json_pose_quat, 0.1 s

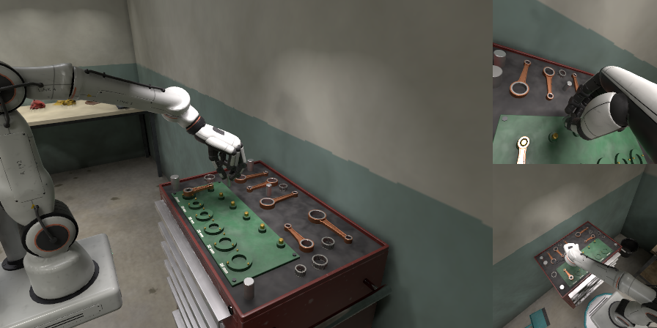R 588 37 104, 6 2 -100, 89 -46 5, 5, tips 22 53 177, 34 79 178, 9 80 178, -14 61 80, -31 59 72. Base. Camera 197 -810 562, 44 80 -41, 87 -48 -1
{"arm": {"position": [0.588, 0.037, 0.104], "rotation": [0.008, 0.853, 0.520, 0.032], "gripper": 0.005, "thumb": [0.022, 0.053, 0.177], "index": [0.034, 0.079, 0.178], "middle": [0.009, 0.080, 0.178], "ring": [-0.014, 0.061, 0.080], "little": [-0.031, 0.059, 0.072]}, "base": [0.000, 0.000, 0.000]}

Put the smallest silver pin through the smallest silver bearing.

{"arm": {"position": [0.543, 0.069, 0.103], "rotation": [0.002, 0.823, 0.568, 0.028], "gripper": 0.000, "thumb": [0.022, 0.064, 0.174], "index": [0.032, 0.074, 0.176], "middle": [0.009, 0.075, 0.176], "ring": [-0.015, 0.061, 0.080], "little": [-0.030, 0.059, 0.073]}, "base": [0.000, 0.000, -0.001]}
